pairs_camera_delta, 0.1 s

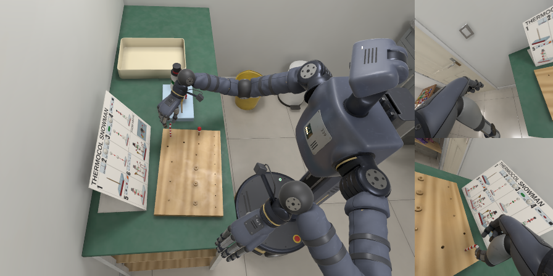R -168 -66 1181, -11 60 79, -69 53 -50, 16, tips 15 25 124, 15 69 125, 6 43 74, -10 40 66, -22 39 59. L 83 263 721, -7 54 84, 87 -37 31, 96, tips 15 12 123, 21 -106 124, 4 -106 125, -13 -107 122, -28 -104 102. Base. Camera 1090, 7 -54 -84

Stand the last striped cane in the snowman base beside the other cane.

R: position x=-1 y=+10 z=+15 rotation rx=-0.1 ry=+0.5 rz=+0.8 grip=-1 thumb thumb_x=+0 thumb_y=+0 thumb_z=+0 index index_x=+0 index_y=+0 index_z=+0 middle middle_x=+0 middle_y=+0 middle_z=+0 ring ring_x=+0 ring_y=+0 ring_z=+0 little little_x=+0 little_y=+0 little_z=+0 | L: position x=+0 y=+0 z=+0 | base forward=+0 left=+0 turn_left=+0.0
